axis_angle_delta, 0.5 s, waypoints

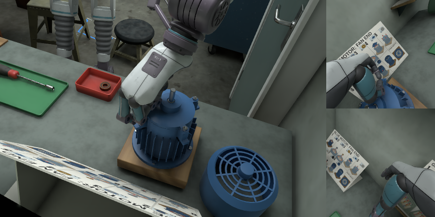R 682 -70 364, 0 0 -100, 100 0 0, 119, tips 21 -14 152, 30 130 154, 6 130 155. L 723 325 179, -7 5 -100, -80 59 8, 0, tips 25 -46 133, 27 -71 136, 9 -55 79. Base. Camera 1102 328 621, -68 6 -73, -4 99 12

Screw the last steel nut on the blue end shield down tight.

right position: 0.0 0.0 0.0; middle: 0.0 0.0 0.0
left position: -0.1 0.1 0.0; rotation: -0.39 0.64 0.66 0.1; gripper: 0.4; thumb: 0.0 0.5 0.1; index: 0.0 -0.4 0.0; middle: 0.0 0.0 0.1
base: 0.0 0.0 0.0
